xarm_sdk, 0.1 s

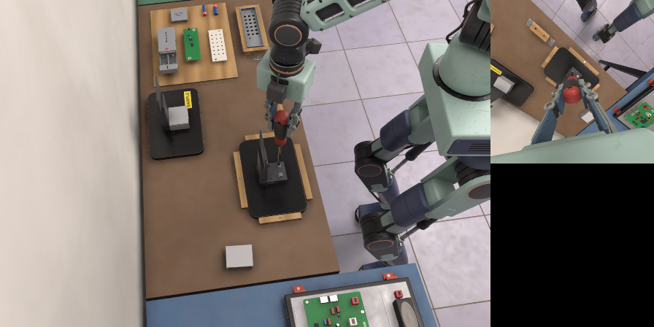R 445 122 998, 0 0 -100, -90 43 0, 31. Base. Camera 497 722 1809, 3 -52 -85, -100 -2 -2
arm.set_servo_cartesian([445.4, 122.1, 998.3, -179.8, 0.2, -115.4])
arm.set_gripper_position(189)
base.move(0.0, 0.0, 0.0)

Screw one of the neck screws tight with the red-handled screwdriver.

arm.set_servo_cartesian([443.6, 122.1, 996.9, -179.9, -0.2, -143.5])
arm.set_gripper_position(0)
